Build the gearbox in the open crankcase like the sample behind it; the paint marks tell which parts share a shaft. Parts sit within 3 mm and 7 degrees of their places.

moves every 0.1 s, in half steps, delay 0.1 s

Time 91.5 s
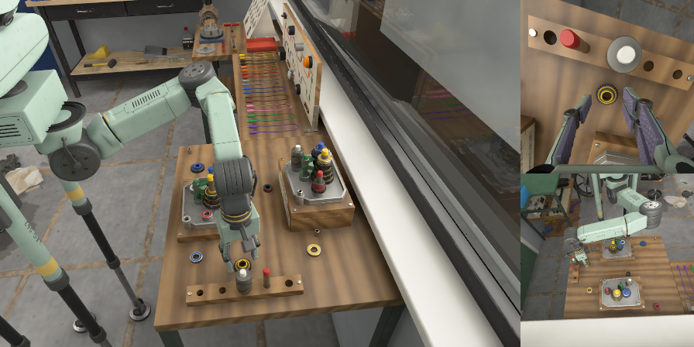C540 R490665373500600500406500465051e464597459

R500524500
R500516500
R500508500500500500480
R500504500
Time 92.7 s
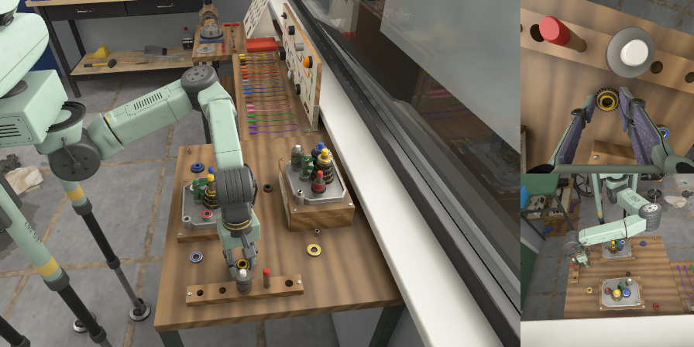C540 R490668373500600500406500465037e465598459

R491432520500496500500
R484422534500490500500
R477418549500488500500
R471424561500488500500
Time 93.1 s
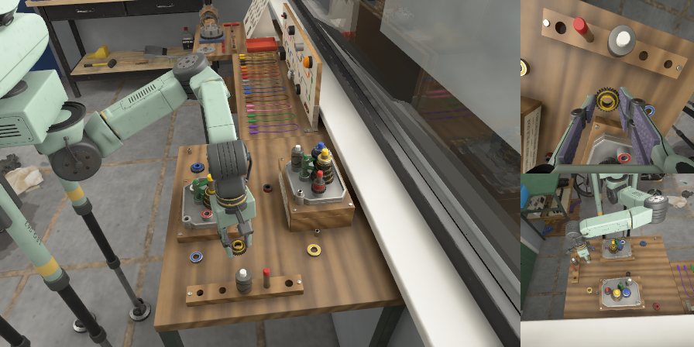C540 R486651380501600500409500459036e458589466

R467434569501488503500
R466438577501486503500e442484561
R465442578502486501500e438486561
R462446579502488501500e429484559
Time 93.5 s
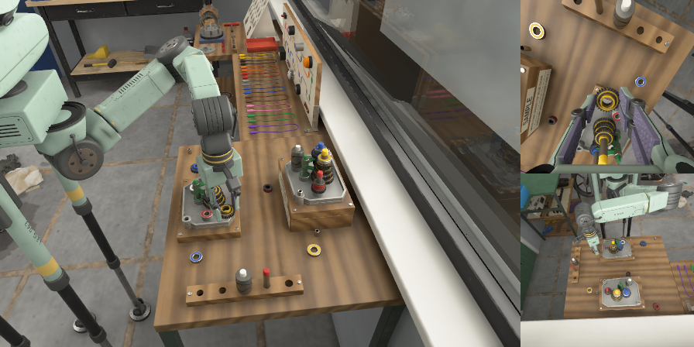C540 R479638396501600500413500450036e445585480

R463452578501488503500
R464458576501488503500
R467470569499490502500
R473486556500492500500
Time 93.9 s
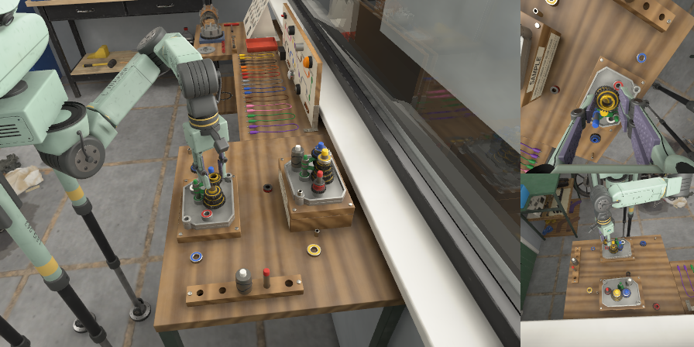C540 R471629412500600499418500443036e429584491

R485506537
R491518518502498501500
R497514505
hold
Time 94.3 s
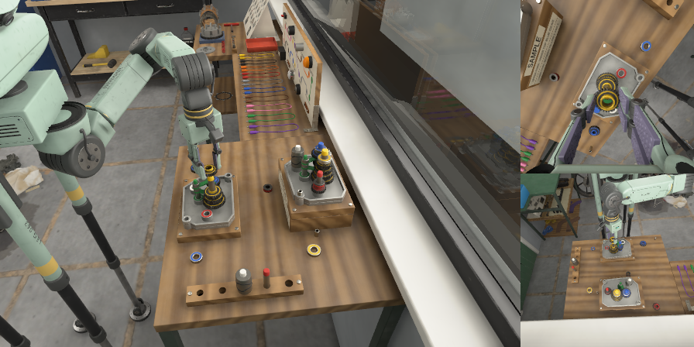C540 R469631417500600500419500442036e425585495

R500500500
hold
R500502500
R500506500
R502512501
R502514501
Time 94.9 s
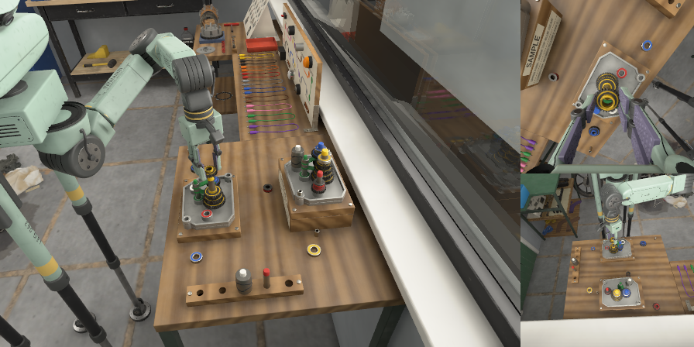C540 R469632417500600500419500442036e425586495

R500516500
R500520500
R500524500
R500530500
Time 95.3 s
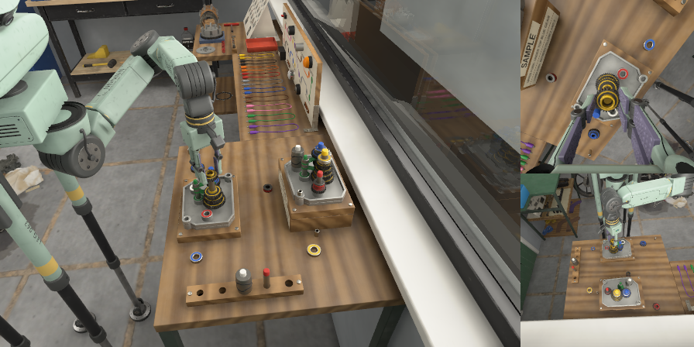C540 R469636417500600500419500442036e425588495

R500534500
R500532500
R500526500
R498518499
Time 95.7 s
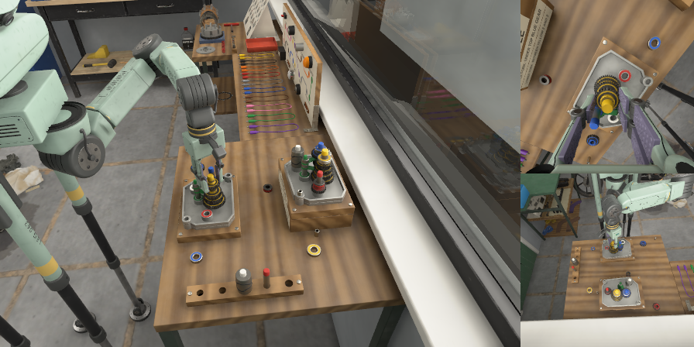C540 R469643417500600500419500442036e426591496

R500512500
R500506500
R500502500
hold
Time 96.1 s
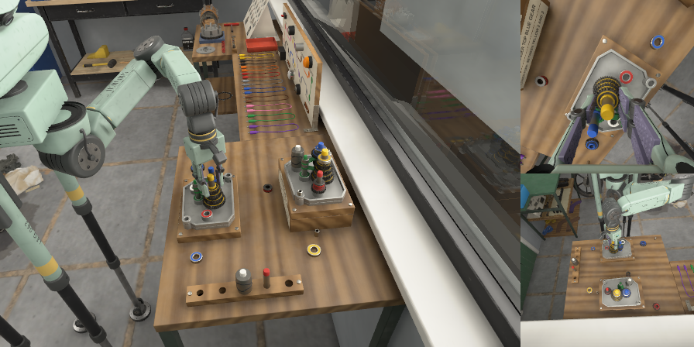C540 R469645417500600500419500442036e426591497

hold
R500502500500500500510
R500502500500500500508
hold
hold
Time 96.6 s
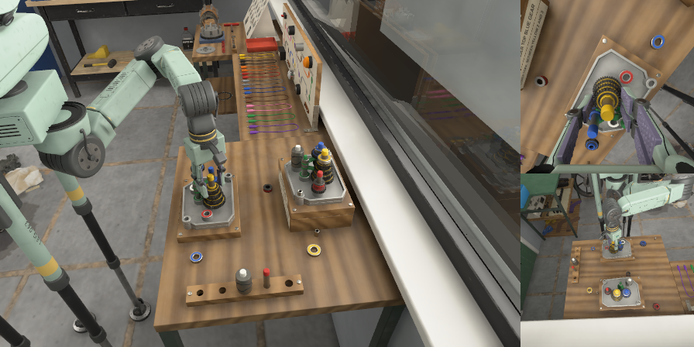C540 R469645417500600500419500442044e426592497

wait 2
R500478500
R500454500
R500436500
R498432504
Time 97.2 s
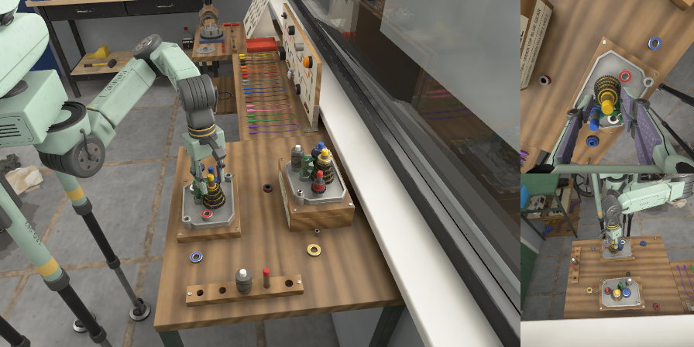C540 R469639417500600500419500442044e425588496

R495444515500504500500
R489462528500508500500
R480492546499514502500
R475520561501520503504
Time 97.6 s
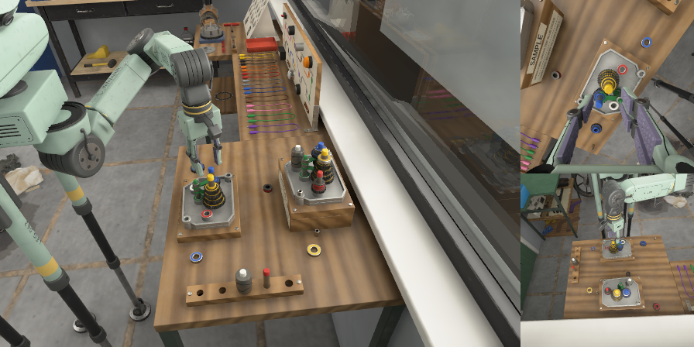C540 R467628422501600500416500445044e420588498

R470540572502524501500e426532538
R468550576500526500507e409528537
R467556579500528500500e399526531
R467556579500530500503e402532524
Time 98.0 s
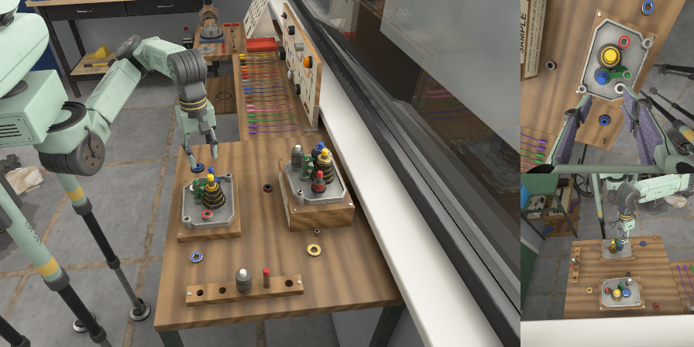C540 R461637438500600499408500462052e401596507

R467554578502530501500e404524516
R467558578502530501500e407534513
R467556573500528500500e419548508
R471554570500526500500e424558506
